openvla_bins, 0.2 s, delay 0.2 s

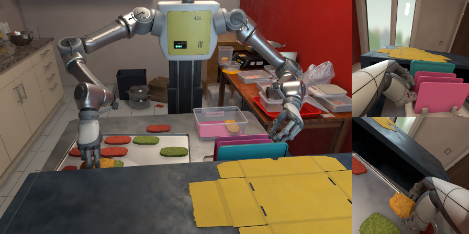R -266 154 835, 1 89 46, 11 46 -88, 56, tips 12 14 134, 26 86 136, 7 86 136, -11 45 62. L 354 72 889, -65 76 6, -26 -30 92, 16, tips 16 -35 135, 26 -67 135, 7 -67 135, -11 -43 71. Base. Camera 614, -1 -87 -48

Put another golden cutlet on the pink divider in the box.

156 112 145 128 105 116 100 128 128 128 128 128 128 128 128 128 128 128 128 128 128 128 128 128 128 39 128 128 128 128 128 128 128 128 128 128 128 128 128 128 128
